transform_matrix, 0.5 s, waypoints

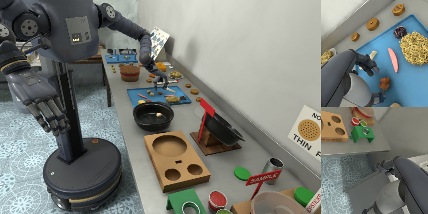R 455 -423 264, 0 0 -100, 100 0 0, 96, tips 15 -12 123, 21 106 124, 4 106 125, -13 107 122, -28 104 102. L 394 342 48, 0 0 -100, -57 -82 0, 40, tips 15 -20 125, 23 -75 126, 6 -74 125, -10 -40 66, -22 -39 60. Base. Camera 898 -672 582, -37 77 -51, 88 48 8
right matrix: 0.000 1.000 0.000 0.455 1.000 0.000 0.000 -0.423 0.000 0.000 -1.000 0.264; gripper: 0.096; thumb: 0.015 -0.012 0.123; index: 0.021 0.106 0.124; middle: 0.004 0.106 0.125; ring: -0.013 0.107 0.122; little: -0.028 0.104 0.102
left matrix: 0.824 -0.567 0.004 0.394 -0.567 -0.824 -0.002 0.342 0.004 -0.001 -1.000 0.048; gripper: 0.040; thumb: 0.015 -0.020 0.125; index: 0.023 -0.075 0.126; middle: 0.006 -0.074 0.125; ring: -0.010 -0.040 0.066; little: -0.022 -0.039 0.060
base: 0.000 0.000 0.000

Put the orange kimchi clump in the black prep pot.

left matrix: 0.824 -0.567 0.004 0.394 -0.567 -0.824 -0.001 0.342 0.004 -0.001 -1.000 0.019; gripper: 0.031; thumb: 0.015 -0.025 0.125; index: 0.023 -0.069 0.126; middle: 0.006 -0.070 0.125; little: -0.021 -0.039 0.060
